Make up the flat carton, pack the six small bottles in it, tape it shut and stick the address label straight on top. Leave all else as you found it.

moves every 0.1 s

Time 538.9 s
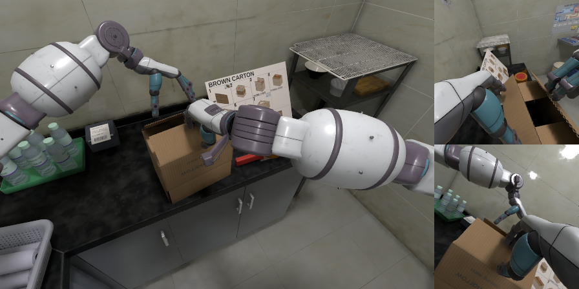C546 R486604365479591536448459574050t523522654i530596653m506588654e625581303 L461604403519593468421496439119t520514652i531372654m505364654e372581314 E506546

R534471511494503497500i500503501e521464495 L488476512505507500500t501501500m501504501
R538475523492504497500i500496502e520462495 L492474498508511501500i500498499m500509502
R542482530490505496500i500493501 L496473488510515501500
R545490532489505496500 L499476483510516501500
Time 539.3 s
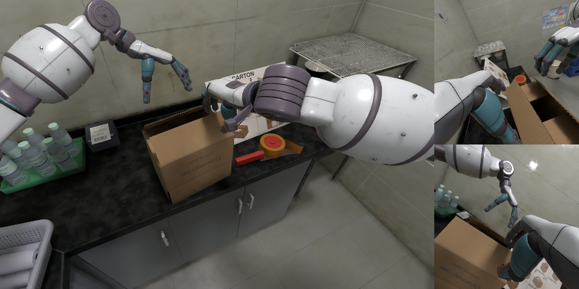C546 R501594372485595528450468581056t522520653i530598654m506596654e633567301 L458594404515596475413501451119t521515651i531370653m506368654e372577316 E506546

R545498532490505496500i500498500 L500482482510517500500t500499500i499500500m500501500
R543506532491505496500 L499489482510517500500
R536518528492505496500e506493496 L499495482510517500500
R529533523493504496500e504502495 L498497482510517500500
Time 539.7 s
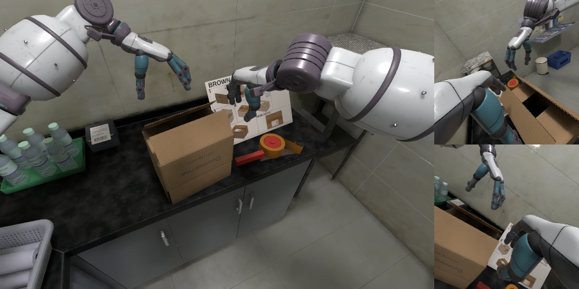C546 R518596384491598516455482587055t522520653i530596654m506596654e637562299 L457588398510599487404507473119t522514652i530370653m506369654e369576314 E506546

R523545517495503497500e502512495 L498498481510517500500
R521552515496503498500e501518494 L498499481510516500500
R520554514496503498500e500519495 L499501481510516500500
R519554514496502498500e498518496 L499500482511517499500
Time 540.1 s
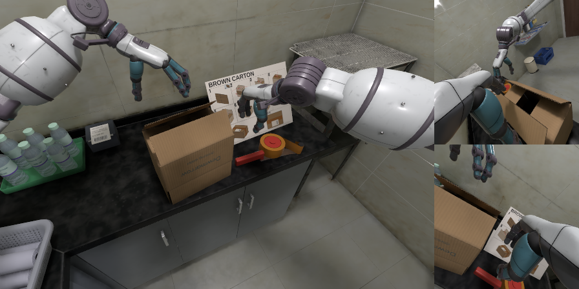C546 R526613390495599510457489590055t522520653i530596654m506596654e637567297 L457588391509600498401509494119t522514651i530370653m506369654e366577310 E506546

R519553515496502498500e496517497 L499501482510517499500
R519555514496502498500e495518498 L498502482510517500500
R518553514497503498500e495517499 L498500482510516500500
R519553514497503498500 L498501481510517500500
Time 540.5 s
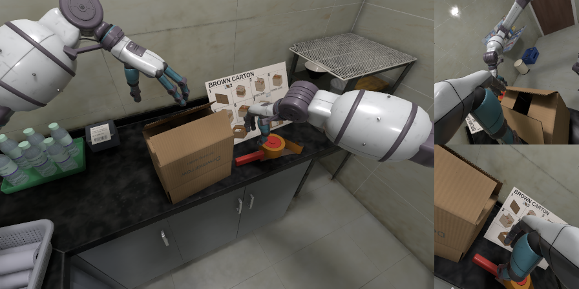C546 R535637396498600504460496592055t522520653i530596654m506596654e635574296 L456588384511599513403508521119t522514651i530370653m506369654e363579307 E506546

R517546512497502498500 L498503481510517500500
R513533509498501499500 L498506483510516500500e491500490
R507520505499501499500 L498510485508513500500
L498513489506510500500
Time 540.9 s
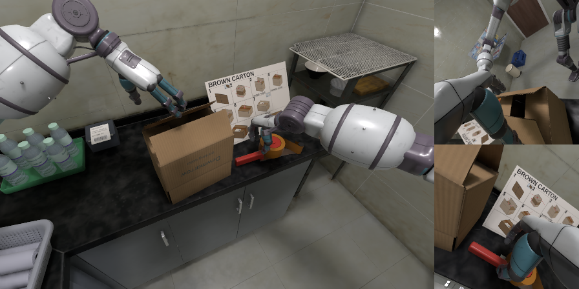C546 R540650399500600500462500592055t522520653i530596654m506596654e633579296 L455589378514596523409504541119t522514651i530370653m506369654e359579302 E506546

R500501501 L499511493503506500500
L500507497501503500500
hold
hold
